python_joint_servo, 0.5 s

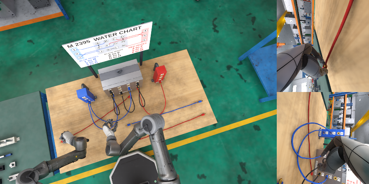R joints 96 26 -118 123 25 -92 78, 585 -17 124, 51 -57 -64, 74 67 0, 14, tips 15 29 134, 17 72 136, 7 47 80, -11 43 71. L joints 73 57 -114 115 32 -100 90, 574 401 32, -20 74 -64, -96 -27 0, 2, tips 16 -38 134, 20 -64 136, 7 -48 68, -11 -46 60. Torso joints 731. Base. Camera 459 -161 1350, 23 -8 -97, -30 -95 1
right.servo_j([1.683, 0.458, -2.056, 2.152, 0.435, -1.597, 1.362])
right.gripper.move(0.014)
right.move_thumb(0.015, 0.029, 0.134)
right.move_index(0.017, 0.072, 0.136)
right.move_middle(0.007, 0.047, 0.080)
right.move_ring(-0.011, 0.043, 0.071)
left.servo_j([1.279, 0.995, -1.992, 2.001, 0.565, -1.750, 1.574])
left.gripper.move(0.002)
left.move_thumb(0.016, -0.038, 0.134)
left.move_index(0.020, -0.064, 0.136)
left.move_middle(0.007, -0.048, 0.068)
left.move_ring(-0.011, -0.046, 0.060)
torso.move(0.731)
base.move(0.000, 0.000, 0.000)

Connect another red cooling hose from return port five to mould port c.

right.servo_j([1.733, 0.311, -1.924, 2.012, 0.675, -1.674, 1.360])
right.move_thumb(0.016, 0.029, 0.134)
right.move_middle(0.007, 0.047, 0.081)
left.servo_j([1.291, 1.293, -2.122, 2.184, 0.333, -1.626, 1.526])
left.gripper.move(0.000)
left.move_thumb(0.020, -0.060, 0.126)
left.move_index(0.021, -0.042, 0.127)
torso.move(0.729)
